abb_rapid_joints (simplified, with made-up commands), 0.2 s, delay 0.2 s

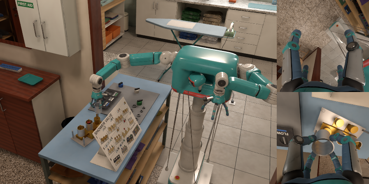R joints 24 79 -26 69 83 -84 27, 396 -658 186, 0 -1 -100, 80 -60 0, 47, tips 0 -30 122, 31 0 123, 0 30 123, -30 0 123. L joints 87 49 -59 110 -79 102 -10, 398 141 389, -1 0 -100, 0 -100 0, 126, tips 0 73 123, 73 0 123, 0 -73 123, -73 0 123. Torso joints 562. Base. Camera 1741 190 1348, -77 -31 -55, -38 92 2
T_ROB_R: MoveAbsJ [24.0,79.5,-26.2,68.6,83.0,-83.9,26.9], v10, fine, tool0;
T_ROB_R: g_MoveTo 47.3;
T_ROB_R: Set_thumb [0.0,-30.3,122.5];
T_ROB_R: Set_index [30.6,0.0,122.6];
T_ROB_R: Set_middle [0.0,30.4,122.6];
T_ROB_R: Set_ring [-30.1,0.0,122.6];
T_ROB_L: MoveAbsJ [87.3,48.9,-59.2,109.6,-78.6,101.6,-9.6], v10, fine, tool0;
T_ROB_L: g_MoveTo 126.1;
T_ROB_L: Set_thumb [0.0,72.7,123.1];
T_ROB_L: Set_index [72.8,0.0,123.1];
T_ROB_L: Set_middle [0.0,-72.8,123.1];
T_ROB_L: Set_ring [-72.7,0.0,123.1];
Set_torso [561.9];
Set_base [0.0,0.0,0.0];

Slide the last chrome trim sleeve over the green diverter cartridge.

T_ROB_R: MoveAbsJ [23.4,79.9,-25.9,69.1,83.3,-83.7,27.1], v30, fine, tool0;
T_ROB_R: g_MoveTo 32.3;
T_ROB_R: Set_thumb [0.0,-14.9,116.8];
T_ROB_R: Set_index [7.8,0.0,113.3];
T_ROB_R: Set_middle [0.0,7.9,113.8];
T_ROB_R: Set_ring [-7.7,0.0,113.7];
T_ROB_L: MoveAbsJ [87.4,49.0,-59.1,110.1,-78.5,101.5,-9.2], v20, fine, tool0;
T_ROB_L: Set_ring [-72.8,0.0,123.1];
Set_base [26.7,-0.1,0.1];
